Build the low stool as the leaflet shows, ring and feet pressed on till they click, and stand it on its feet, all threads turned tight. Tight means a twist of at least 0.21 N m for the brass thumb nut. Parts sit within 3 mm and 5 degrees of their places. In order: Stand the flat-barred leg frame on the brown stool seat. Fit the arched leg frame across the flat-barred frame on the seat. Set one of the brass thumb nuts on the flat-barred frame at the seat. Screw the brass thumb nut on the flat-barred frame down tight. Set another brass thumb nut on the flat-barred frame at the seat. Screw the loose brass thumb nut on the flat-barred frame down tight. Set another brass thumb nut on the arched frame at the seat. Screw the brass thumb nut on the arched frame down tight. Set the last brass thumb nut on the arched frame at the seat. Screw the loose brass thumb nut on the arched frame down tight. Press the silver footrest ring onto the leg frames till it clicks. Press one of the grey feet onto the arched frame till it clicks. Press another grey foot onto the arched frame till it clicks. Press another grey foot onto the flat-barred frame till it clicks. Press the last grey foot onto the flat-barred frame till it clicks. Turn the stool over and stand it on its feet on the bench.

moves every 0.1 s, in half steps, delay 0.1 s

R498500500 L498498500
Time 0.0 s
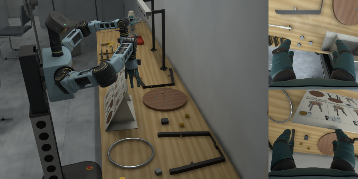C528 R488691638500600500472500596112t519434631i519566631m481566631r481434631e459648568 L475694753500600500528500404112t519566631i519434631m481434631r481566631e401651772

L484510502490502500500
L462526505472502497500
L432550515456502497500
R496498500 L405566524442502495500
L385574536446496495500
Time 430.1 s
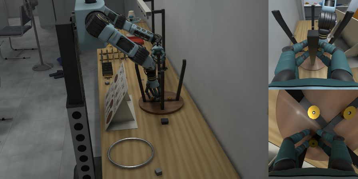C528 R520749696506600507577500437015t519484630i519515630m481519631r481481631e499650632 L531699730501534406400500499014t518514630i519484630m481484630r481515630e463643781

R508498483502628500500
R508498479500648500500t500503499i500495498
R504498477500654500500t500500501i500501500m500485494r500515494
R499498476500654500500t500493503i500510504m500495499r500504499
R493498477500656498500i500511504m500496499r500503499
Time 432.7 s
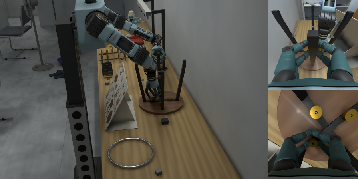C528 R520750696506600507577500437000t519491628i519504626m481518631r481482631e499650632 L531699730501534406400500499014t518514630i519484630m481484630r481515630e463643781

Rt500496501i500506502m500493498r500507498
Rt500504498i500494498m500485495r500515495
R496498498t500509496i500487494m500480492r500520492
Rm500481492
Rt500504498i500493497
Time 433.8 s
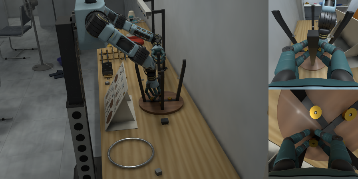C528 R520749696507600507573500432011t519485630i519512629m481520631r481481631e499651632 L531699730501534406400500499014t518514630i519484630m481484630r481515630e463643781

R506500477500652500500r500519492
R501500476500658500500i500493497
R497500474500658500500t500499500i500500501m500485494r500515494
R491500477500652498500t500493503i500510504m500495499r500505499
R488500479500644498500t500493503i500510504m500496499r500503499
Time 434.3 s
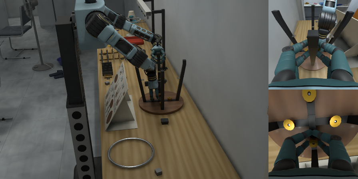C528 R522750692509600499484500401000t519491627i519504626m481519631r481482631e496654631 L531699730501534406400500499014t518514630i519484630m481484630r481515630e463643781

R486498483500630498500t500493502i500510503m500497499r500503499
R487500487500602500500t500495502i500508503m500499500r500501500
R496498496500526500500t500496501i500507502m500501500r500499500
R502500504500444500500
R509498511500384500500
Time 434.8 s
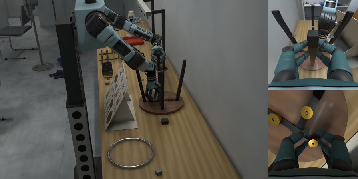C528 R520750689506600493419500442018t519482631i519516631m481520631r481480631e493656631 L531699730501534406400500499014t518514630i519484630m481484630r481515630e463643781

R510498515500354500500i500502500m500499500
R508498517500348498500r500501500
R502498520500346498500
R496498521500346500500
R492498519500344500500t500504500i500495500m500497500r500506500
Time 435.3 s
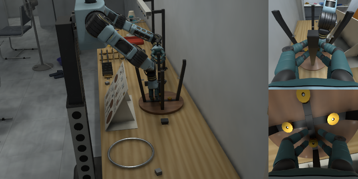C528 R522750692510600500495500400023t519480631i519520631m481521631r481480631e497653631 L531699730501534406400500499014t518514630i519484630m481484630r481515630e463643781

R488498517500342500500m500499500r500503500
R487498513500358500500t500502500i500498500m500498499r500502499
R492498505500438500500t500501499i500497498m500493497r500506497e500500500
R501498494502532500500t500505498i500491496m500486495r500513495
R506498485502606500500t500510496i500484493m500479492r500520492 Li500517493m500518492r500483493
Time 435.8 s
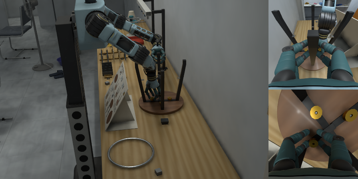C528 R520750696506600507579500439016t519484631i519516631m481520631r481481631e499650632 L531699730501534406400500499014t518514630i519484630m481484630r481515630e463643781

R508498479500642500500t500509496r500520492
R506498477500652500500
R501498476500654500500t500502499i500496498
R495498476500656500500t500496502i500505502m500490497r500511496
R491498477500658500500t500493503i500510504m500495499r500506499
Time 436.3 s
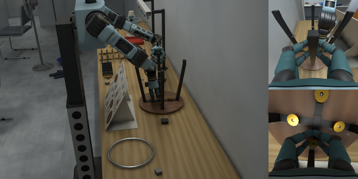C528 R522750693509600502516500401000t519491627i519504626m481518631r481482631e496653631 L531699730501534406400500499014t518515630i519484630m481484630r481515630e463643781

R486498479500658500500t500493503i500511504m500496499r500504499
R484498482500642498500t500493502i500510504m500499500r500501500
R491498491498562498500t500495501i500508502m500501500r500499500
R500498502498468498500t500496501
R509498509500394500500i500504501
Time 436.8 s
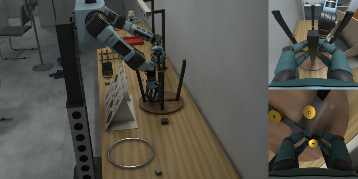C528 R520750689506600493421501438017t519482631i519516630m481520631r481480632e493656631 L531699730501534406400500499014t518514630i519484630m481484630r481515630e463643781

R510498515500358500500r500501499
R506498517500348500500m500499500
R502498520500348500500
R498498518500352500500
R494500517500360500500t500505500i500495500m500494500r500505500
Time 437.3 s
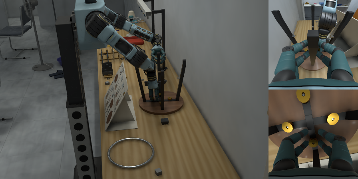C528 R522750692510600499495500400023t519480631i519520631m481521631r481480631e496653631 L531699730501534406400500499014t518514630i519484630m481484630r481515630e463643781

R490500515500372500500t500502499i500497499m500496499r500502499
R489498511502386500500t500506498i500491497m500490497r500509498
R491498507502420500500t500508496i500486494m500483493r500515494
Rt500511496i500483493m500479492r500519493
Rt500508497m500480492
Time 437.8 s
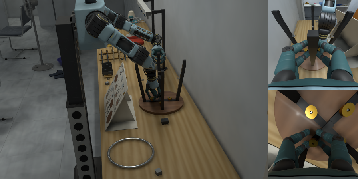C528 R520750696507600507572500430009t519486629i519512629m481519631r481481631e499651632 L531699730501534406400500499014t518515630i519484630m481484630r481515630e463643781

Rt500504499i500494497r500518493
Rt500499500i500499500m500485494r500514495
Rt500493503i500509504m500495499r500504499
R500498496500526500500i500510504m500496499r500503499
R505498491498570500500t500497501i500506502m500493497r500506498
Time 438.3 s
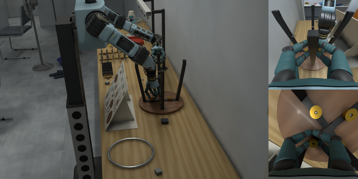C528 R520750696506599508576500436003t519488629i519507628m481519631r481481631e499650632 L531699730501534406400500499014t518514630i519484630m481484630r481515630e463643781

R508498485498614500500t500504498i500495497m500485494r500514495
R508498481500642500500t500509496i500488494m500480491r500519492
R504498477500654500500t500507497m500480492
R499496476500658500500i500493497r500518493
R495496476500654500500t500499500i500499500m500485494r500514495
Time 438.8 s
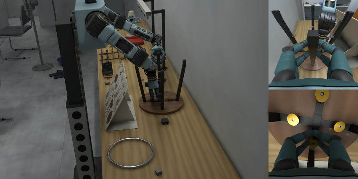C528 R522750693509600501506500400000t519491627i519504626m481519631r481482630e497652631 L531699730501534406400500499014t518514630i519484630m481484630r481515630e463643781

R491496477500650500500t500493503i500509504m500495499r500504499
R488496481500636500500i500510504r500503499e478520500
R486498485500622500500t500493503i500511504m500497500r500502500
R491498491498566500500t500494502i500510503m500499500r500499500
R498498500500484500500m500500499
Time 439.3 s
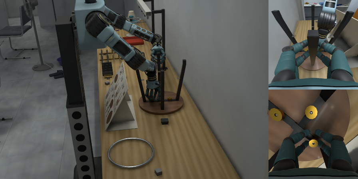C528 R520750689505600493422500437013t519484631i519514630m481520632r481481631e493656631 L531699730501534406400500499014t518514630i519484630m481484630r481515630e463643781

R507498507500410498500t500497500i500505501m500500499
R510498513500366498500
R508498517500350500500
R504498520500346500500m500499500
R498498520500346500500m500498500
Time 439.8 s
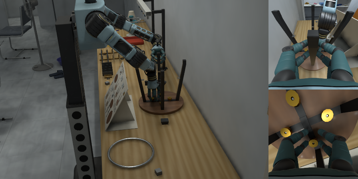C528 R521750692509600497475500403023t519480631i519519631m481521631r481479631e495654631 L531699730501534406400500499014t518514630i519484630m481484630r481515630e463643781

R494498519500344500500r500501500
R490498517500342500500t500505500i500495500m500499500r500505500
R486500516500342500500r500501500
R489498509500394500500m500499500r500500499
R498500498500486500500t500501499i500497498m500494498r500505498
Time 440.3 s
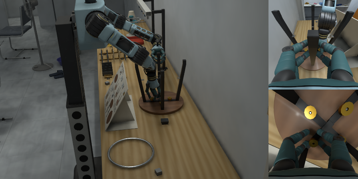C528 R520750696506600506573500432016t519484631i519516631m481521631r481480631e498651632 L531699730501534406400500499014t518515630i519484630m481484630r481515630e463643781

R505498489502574500500t500504498i500491496m500487496r500513496
R508498483502628500500t500509496i500485493m500480493r500519493
R508498479500650500500t500509496i500486493m500480492r500519492
R504498477500654500500t500506497i500491495
R499498476500654500500t500502499i500496498
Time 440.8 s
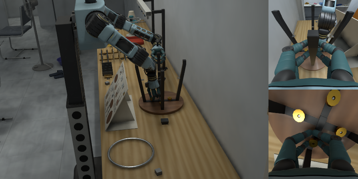C528 R522750694508600502527500404000t519491628i519504626m481518631r481482630e498652632 L531699730501534406400500499014t518515630i519484630m481484630r481515630e463643781

R495498476500656498500t500496502i500504503m500490497r500510497
R489498477500658498500i500505503m500491497r500509497
R486498479500658500500t500494502i500509504m500495499r500505499
R488498485500606500500t500492502i500512504m500499500r500501500
R496498496500514500500t500493502i500512503m500501500r500499500
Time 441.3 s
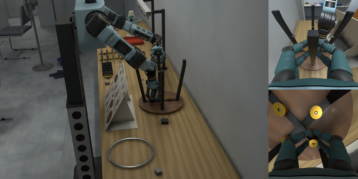C528 R520750689506600494429500430007t519487629i519510629m481519631r481481631e494655631 L531699730501534406400500499014t518514630i519484630m481484630r481515630e463643781

R505498508500426500500r500499500
R508498513500372500500
R508498517500352500500t500499500i500502500
R504498518500346498500
R500498520500350498500m500498500r500501500
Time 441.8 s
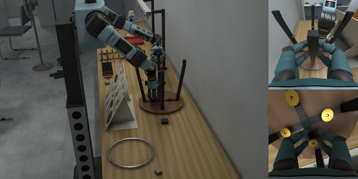C528 R521750691508600497465500406023t519481631i519520631m481521631r481479631e496654631 L531699730501534406400500499014t518514630i519484630m481484630r481515630e463643781

R496498519500356500500m500499500
R492498517500366500500t500505500i500495500m500498500r500505500
R489498513500376500500m500499500r500501500
R489500507500402500500
R492498503500440500500t500501499i500497499m500493498r500506498
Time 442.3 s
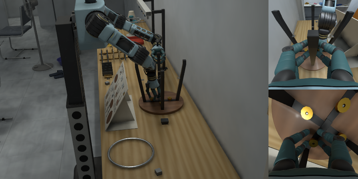C528 R521750696507600505564500423016t519484631i519516631m481521632r481480631e499651632 L531699730501534406400500499014t518514630i519484630m481484630r481515630e463643781

Rt500505497i500491496m500486495r500513495
Rt500509495i500485493m500480492r500520492
Ri500486493m500480492r500520492
Rt500505498i500491496
R498498496502508500500t500500501i500499499m500485494r500516494
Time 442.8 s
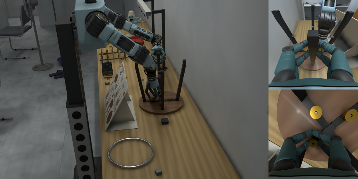C528 R520750696506600507577500436000t519492627i519505626m481518631r481481631e499650633 L531699730501534406400500499014t518515630i519484630m481484630r481515630e463643781

R501498492502548500500t500493503i500509504m500495499r500505499e491512493
R507500487502594500500i500510504m500496499r500504499e487516493
R508500481502632500500t500496502i500506503m500493498r500508498
R506500477500648500500t500504498i500495497m500485494r500515494
R501500476500656500500t500509496i500487494m500480492r500520492
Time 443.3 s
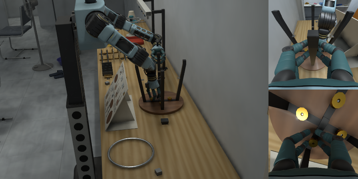C528 R521750694509600504538501407010t519486630i519512629m481519631r481481631e498652631 L531699730501534406400500499014t518514630i519484630m481484630r481515630e463643781

R497500476500656500500
R493498477500652498500t500504498i500493497
R490498479500644498500t500502499i500497498
R488498483500630498500t500499501i500501501m500486495r500515495
R489498487500602500500t500493503i500509504m500495499r500506499
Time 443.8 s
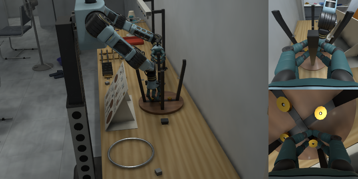C528 R521750690508600495439501421000t519492627i519504626m481518631r481482631e495655631 L531699730501534406400500499014t518514630i519484630m481484630r481515630e463643781

R495498494500526500500t500489504i500514505m500501500r500499500
R502498504498444500500i500514504m500501500r500499500
R509500511498384500500m500501500
R508500515500354500500
R506498517500346500500
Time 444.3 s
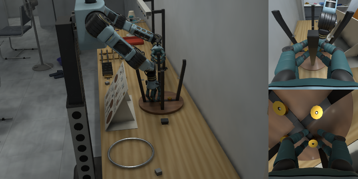C528 R521750690508600495446500416022t519481631i519519631m481521631r481479631e494655631 L531699730501534406400500499014t518515630i519484630m481484630r481515630e463643781

R502498518502346500500
R496498521500346500500
R492498519500344500500t500505500i500496501m500495500
R486498518500342500500m500499500r500501500
R485498514502358500500i500495500
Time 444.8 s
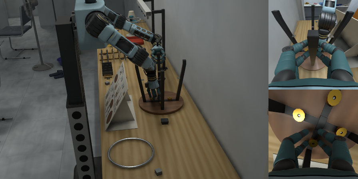C528 R521750695508600504548500412020t519483631i519519631m481520632r481479631e498652632 L531699730501534406400500499014t518514630i519484630m481484630r481515630e463643781

R492498505502438500500t500502498i500497498m500495498r500506498
R502498496502532500500t500505497i500491496m500487496r500513496
R508498485500608500500t500509495i500485493m500480492r500520492
R508498481500642500500t500509496i500486493m500479492r500521492
R506498477500652500500t500506498i500490496m500480492
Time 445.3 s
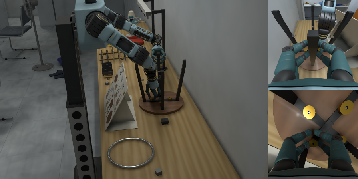C528 R521750695508600506556500417000t519491628i519507627m481518631r481481631e499651632 L531699730501534406400500499014t518515630i519484630m481484630r481515630e463643781

R501498476500654500500t500501500i500499499m500485494r500515494
R497498476500656500500t500494503i500509504m500495499r500505499
R493498477500656498500t500493503m500496499r500504499e476522501
R487498477500658498500t500493502i500509503m500497499r500503499
R484498482500642500500t500494501i500508502m500499499r500501499
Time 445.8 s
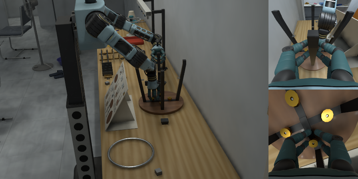C528 R521750691508600496455501411008t519487630i519512629m481519631r481481631e496654631 L531699730501534406400500499014t518514630i519484630m481484630r481515630e463643781

R491498491500562500500t500494501i500507502m500500499r500499500
R500498502500468500500m500501500
R507498511498394498500r500501500
R510498515500358500500
R506498517500348500500i500501500
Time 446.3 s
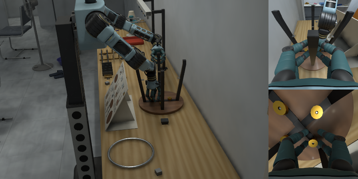C528 R521750690508600495447500415022t519481631i519519631m481520631r481479631e494656631 L531699730501534406400500499014t518514630i519484630m481484630r481515630e463643781

R502500518500348500500r500502500
R498498518500354500500m500499500
R494498517500360500500t500505500i500495500m500494500r500501500
R490498515500372500500t500501500i500497499m500497499r500503499
R489498511502386500500t500505498i500491497m500491497r500510497
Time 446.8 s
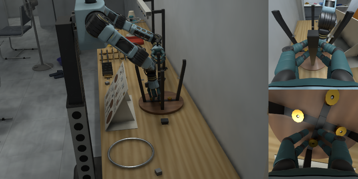C528 R521750694508600504544500410019t519482631i519518631m481520632r481479631e498652631 L531699730501534406400500499014t518515630i519484630m481484630r481515630e463643781

R491498507502420500500t500508496i500486494m500484493r500517494
Rt500511496i500483493m500479492r500521492
Rt500508497m500480492
Rt500503499i500494497
Rt500499500i500499500m500484494r500516494
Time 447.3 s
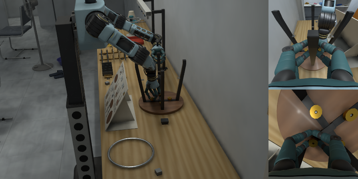C528 R520750696506600508577500436000t519491627i519504626m481519631r481481631e499650631 L531699730501534406400500499014t518514630i519484630m481484630r481515630e463643781

Rt500493502i500509503m500495498r500506498
R502498496500526500500t500493503i500510504m500496499r500505499
R505498493498572500500t500496502i500506503m500492498r500508498
R509500487498616500500t500504499i500495498m500484495r500516495
R508500481498642500500t500509496i500488494m500480492r500521492
R504500477500654498500r500519492
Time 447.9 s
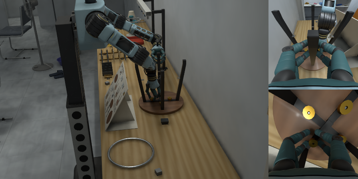C528 R521750695507600506563500422010t519485630i519511629m481519631r481480631e498651632 L531699730501534406400500499014t518514630i519484630m481484630r481515630e463643781

R499498476500658498500t500504498i500494497
R495498476500656498500t500499500i500500501m500484494r500514494
R489498477500650500500t500493503i500510504m500495498r500504499
R488498481500636500500
R486498485500620500500t500493502i500511503m500497499r500502499
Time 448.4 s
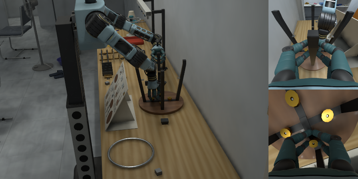C528 R521750691508600496455500411000t519489628i519505627m481519631r481482631e495654632 L531699730501534406400500499014t518514630i519484630m481484630r481515630e463643781

R491500491500566498500t500495502i500509503m500499500r500500499
R498500500500484500500t500496501i500508502m500500501r500499500
R507498507500410500500m500499500
R510498515500366500500m500500499
R508498517500350500500m500499499
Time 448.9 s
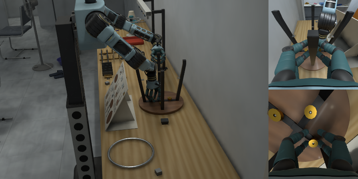C528 R520750690506600494431500427022t519481631i519519631m481520632r481480631e494655632 L531699730501534406400500499014t518514630i519484630m481484630r481515630e463643781

R504498520500346498500
R500498520500346500500
R494498519500346500500m500498500
R490498517500344500500t500505500i500495500m500499500r500505500
R486498516502342500500m500499500r500501500
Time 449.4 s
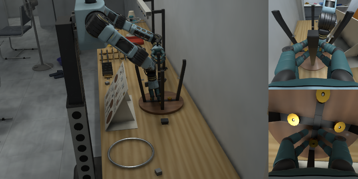C528 R521750694509600502528499404023t519480631i519520631m481521631r481479631e498652632 L531699730501534406400500499014t518514630i519484630m481484630r481515630e463643781

R487498510502394500500m500500499
R498498498500486500500t500501499i500497498m500494498r500505498e496504498
R505500489500574500500t500504497i500491496m500487496r500513495
R508500483500628500500t500509496i500485493m500480493r500520492
R508498479500648500500t500509496i500486494m500480493r500520492
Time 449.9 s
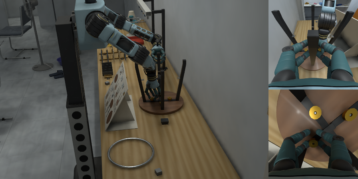C528 R520750696507600506571500429011t519486630i519513629m481520630r481481631e499651632 L531699730501534406400500499014t518515630i519484630m481484630r481515630e463643781

R504498477500654500500t500505498i500491496m500481493
R499498476500654498500i500496498
R495498476500656498500t500496502i500504502m500490497r500510497
R489498477500658498500i500505502m500491497r500509497
R486498479500658500500t500494503i500509504m500495499r500505499
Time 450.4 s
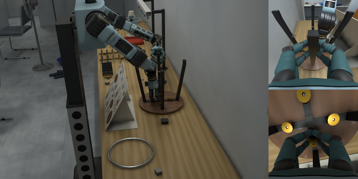C528 R522750692509600498475500403000t519491628i519505626m481519631r481482631e496654632 L531699730501534406400500499014t518515630i519484630m481484630r481515630e463643781

R488498485500606500500t500492502i500512504m500499500r500501500
R496498496500514500500t500492501i500511503m500501500r500499500
R505498506500426498500t500495501r500499500
R508500513500372498500
R508498517500352500500m500499500
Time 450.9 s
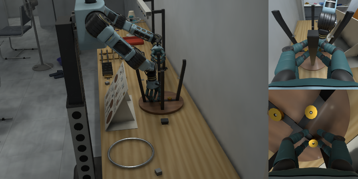C528 R520750690507600494432500427021t519481631i519518631m481521631r481480631e494655631 L531699730501534406400500499014t518514630i519484630m481484630r481515630e463643781

R504498520500346500500
R500498520500350500500
R496498519500356500500m500498500
R492498515500366500500t500505500i500496501m500499500r500506500
R489498513500376500500m500499500r500501500
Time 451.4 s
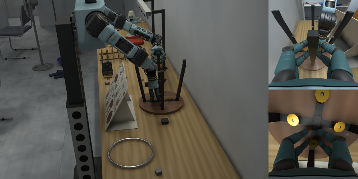C528 R522750694509600502526500404023t519480631i519519631m481521631r481479631e497652632 L531699730501534406400500499014t518514630i519484630m481484630r481515630e463643781

R489498509500404500500t500501500i500499500m500498500r500502500
R492498503502440500500t500502499i500496498m500493498r500507498
Rt500506497i500490495m500486495r500514495
Rt500511495i500483493m500479492r500520492
Ri500486494m500480492r500520492
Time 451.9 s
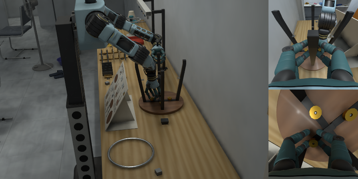C528 R520750696506600507577500436012t519486630i519514630m481520631r481481632e499650632 L531699730501534406400500499014t518515630i519484630m481484630r481515630e463643781

R498498498
R498498498500508500500t500499500i500501500m500486495r500515494
R501500492498548500500t500493503i500510504m500496499r500504499
R507500487498594500500r500504499
R508500481500632500500t500497501i500505502m500493497r500507497
